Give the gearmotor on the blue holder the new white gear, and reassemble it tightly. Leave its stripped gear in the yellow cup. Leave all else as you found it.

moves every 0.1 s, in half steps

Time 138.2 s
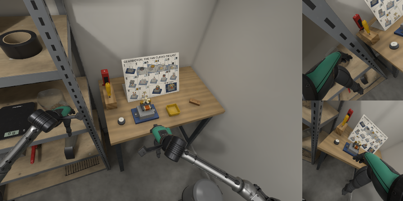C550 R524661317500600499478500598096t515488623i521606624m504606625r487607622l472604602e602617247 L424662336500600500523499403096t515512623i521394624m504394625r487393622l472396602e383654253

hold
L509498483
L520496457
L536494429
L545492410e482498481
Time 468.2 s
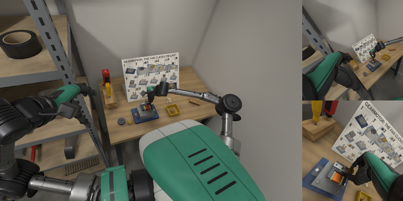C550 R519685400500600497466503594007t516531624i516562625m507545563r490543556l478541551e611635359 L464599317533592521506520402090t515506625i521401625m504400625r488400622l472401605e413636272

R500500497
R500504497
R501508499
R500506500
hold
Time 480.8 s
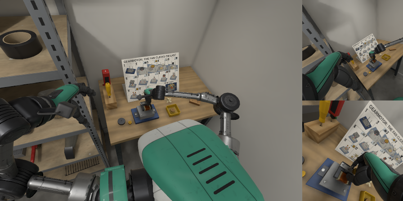C550 R516686395500600499466501594010t519530624i515566625m506543574r490540566l478539559e610634359 L463599317533592521506520402090t515506625i521401625m504400625r488400622l472401605e412636271

R522498510t496498500
R527500521
R538500514
R547502501i498497499
R529502511i498491498
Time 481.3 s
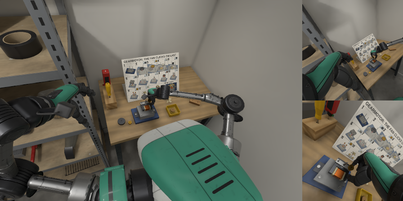C550 R522686397500600499466501594016t515528624i515574626m506543574r490540566l478539559e616635358 L463599317533592521506520402090t515506625i521401625m504400625r488400622l472401605e412636272

R495500554i500489498
R470498562i500495499
R472500526i500500501
R479500489
R475498479e483490502
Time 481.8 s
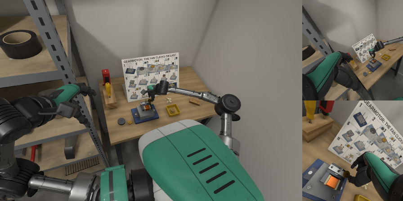C550 R519687404501600498467502594013t510527624i515566626m506543574r490540566l478539559e611636359 L463599317533592521506520402090t515506625i521401625m504400625r488400622l472401605e413636272

R467498484t507501501
R462498500t510502501
R474500486t512507500
R502500446t511513499
R525500439t504509498
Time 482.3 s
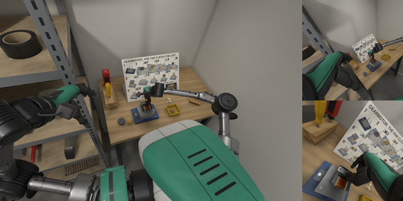C550 R514687398501600499466501594013t518527625i515566626m506543574r490540566l478539559e608635360 L463599317533592521507520402090t515506625i521401625m504400625r488400622l472401605e412636271

R528498474t498501499
R524496511t496498500i500500499
R527500521e522500494
R538500514i498498499e529494490
R545500499
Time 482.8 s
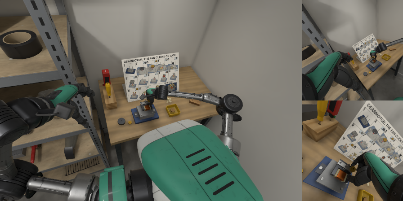C550 R519686397500600499466501594016t516527624i516574626m506543574r490540566l478539559e614635358 L462599317533592521507520402090t515506625i521401625m504400625r488400622l472401605e412636271

R528500513t499500500i499491498
R495500554i500489498
R470500562i500496499
R471502524i500500501
R479500489i500502501
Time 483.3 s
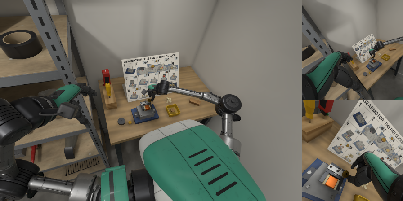C550 R520687405501600498466502594013t511526624i515565625m506543574r490540566l478539559e611636359 L463599317533592521506520402090t515506625i521401625m504400625r488400622l472401605e413636271

R477498478t504501500
R468498486t507501501
R462498500t510502501
R474500486t512507500e483492502
R501500445t514513499e520486492
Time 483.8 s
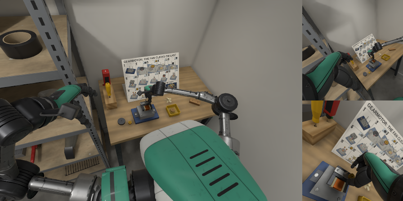C550 R514686402501600499466502594020t514520626i515566626m506543574r490540566l478539559e606635360 L464599316533592521506520402090t515506625i521401625m504400625r488400622l472401605e413636271

R524500437t506511498
R527496476t499502500
R517498509t496498500
Rt495497500
Ri498501500
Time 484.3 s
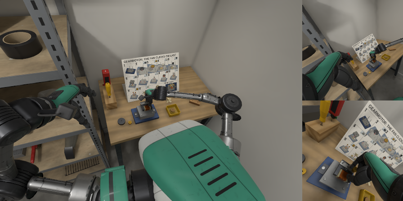C550 R517686395500600499465501594011t516528624i517564625m506543574r490540566l478539559e611635359 L463599316533592521507520402090t515506625i521401625m504400625r488400622l472401605e412636271

Ri498503500
Ri497504500
R517498509
R529498514
R542498513i496503500
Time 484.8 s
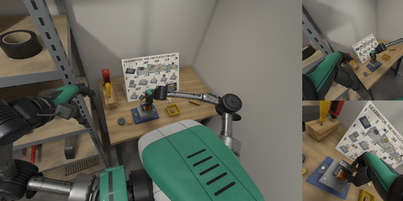C550 R517686395500600498465501593013t515527624i517567625m506543574r490540566l478539559e612635359 L463599317533592521507520402090t515506625i521401625m504400625r488400622l472401605e412636271

R549500504i496502500
R536502519i496494499
R499500555i499490499
R473498562i500494499e463502512
R471500524e476492506
